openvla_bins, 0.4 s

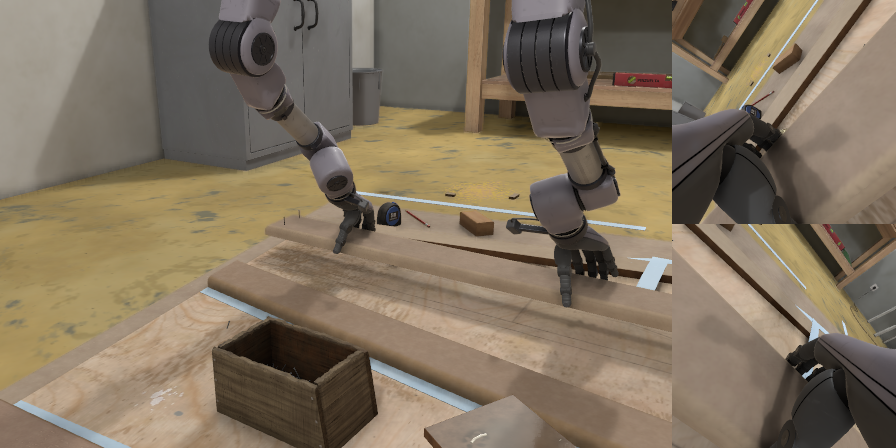R 442 119 1199, 18 96 22, 59 -28 76, 96, tips 15 -14 122, 26 106 124, 5 105 126, -16 105 122, -39 97 106. L 39 36 1480, -13 87 48, -59 32 -74, 96, tips 15 14 122, 26 -109 123, 5 -106 126, -16 -105 121, -38 -96 106. Base. Camera 573, -2 -95 -31

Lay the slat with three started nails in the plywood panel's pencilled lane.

128 128 128 128 128 128 239 128 128 128 129 128 128 128 128 128 128 128 128 128 128 128 128 128 128 128 128 128 236 129 129 128 128 128 127 128 128 128 128 129 128 128 128 128 128 128 128
